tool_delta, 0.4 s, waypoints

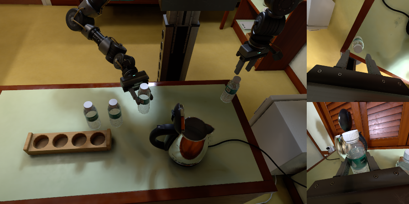R -1 625 484, 45 9 -89, -89 0 -45, 45. L 405 562 608, 0 100 0, -93 0 -38, 48. Camera 1568, 4 80 60, 100 -5 0

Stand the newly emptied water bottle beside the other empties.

R457528504497500500496 L500500500
